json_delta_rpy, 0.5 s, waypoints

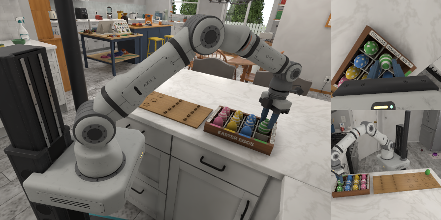R 662 279 78, 0 0 -100, 37 -93 0, 36. Base. Camera 322 -434 475, -11 87 -48, 99 15 6

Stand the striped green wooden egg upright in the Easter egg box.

{"arm": {"position": {"x": 0.4, "y": -0.2, "z": -18.6}, "rotation": {"roll": 0.0, "pitch": -0.2, "yaw": 0.3}, "grip": 0.46}, "base": {"forward": 0.1, "left": 0.1, "turn_left": 0.0}}
